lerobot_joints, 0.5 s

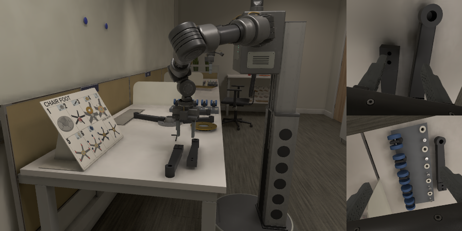R joints 26 114 -40 119 -69 14 108, 258 -608 309, 0 0 -100, 0 100 0, 110. L joints 81 46 -116 124 -64 -23 -116, 365 297 89, 0 -1 -100, -99 16 0, 56. Torso joints 795. Base. Camera 275 1345 429, 13 -96 -24, -99 -14 0
{"right_j1.pos": 25.9, "right_j2.pos": 114.4, "right_j3.pos": -39.7, "right_j4.pos": 119.3, "right_j5.pos": -69.2, "right_j6.pos": 13.5, "right_j7.pos": 108.4, "right_grip.pos": 100, "left_j1.pos": 80.6, "left_j2.pos": 46.2, "left_j3.pos": -116.1, "left_j4.pos": 123.7, "left_j5.pos": -64.5, "left_j6.pos": -22.9, "left_j7.pos": -115.9, "left_grip.pos": 51, "t1.pos": 795.4, "forward.pos": 0.0, "left.pos": 0.0, "turn_left.pos": 0.0}

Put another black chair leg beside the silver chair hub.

{"right_j1.pos": 25.8, "right_j2.pos": 114.2, "right_j3.pos": -39.5, "right_j4.pos": 119.2, "right_j5.pos": -69.3, "right_j6.pos": 13.5, "right_j7.pos": 108.4, "right_grip.pos": 100, "left_j1.pos": 80.6, "left_j2.pos": 61.1, "left_j3.pos": -118.5, "left_j4.pos": 127.3, "left_j5.pos": -61.7, "left_j6.pos": -24.8, "left_j7.pos": -119.8, "left_grip.pos": 51, "t1.pos": 795.7, "forward.pos": -0.1, "left.pos": 0.0, "turn_left.pos": 0.0}
